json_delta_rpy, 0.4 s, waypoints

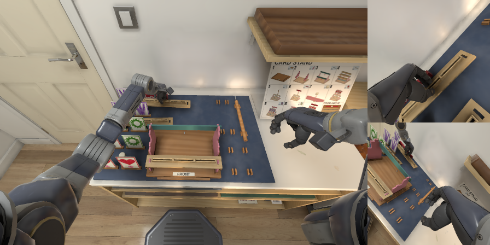R 339 -291 280, -1 0 -100, 96 29 -1, 36, tips 15 22 124, 24 72 125, 6 72 125, -10 40 66, -21 39 60. L 688 114 67, 0 0 -100, -96 27 0, 7, tips 16 -36 124, 21 -59 126, 5 -56 125, -13 -52 122, -27 -54 110. Base. Head 0 54. Camera 106 -1 683, 58 0 -82, 0 -100 0

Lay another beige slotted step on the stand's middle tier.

{"right": {"thumb": {"thumb_x": 0.1, "thumb_y": -0.3, "thumb_z": 0.0}, "index": {"index_x": 0.2, "index_y": -0.2, "index_z": 0.1}, "middle": {"middle_x": 0.0, "middle_y": 0.2, "middle_z": 0.1}, "ring": {"ring_x": 0.0, "ring_y": 0.0, "ring_z": 0.6}, "little": {"little_x": 0.3, "little_y": 0.0, "little_z": 0.6}}, "left": {"position": {"x": -33.6, "y": -29.4, "z": 88.3}, "rotation": {"roll": 0.0, "pitch": 0.3, "yaw": 0.6}, "grip": 0.00, "thumb": {"thumb_x": 0.0, "thumb_y": -24.0, "thumb_z": -10.0}, "index": {"index_x": -0.6, "index_y": 14.1, "index_z": -5.3}, "middle": {"middle_x": 0.2, "middle_y": 5.7, "middle_z": -2.4}, "ring": {"ring_x": 0.6, "ring_y": 3.3, "ring_z": -1.5}, "little": {"little_x": -0.7, "little_y": 0.4, "little_z": -0.1}}, "base": {"forward": 0.0, "left": -0.1, "turn_left": 0.0}}
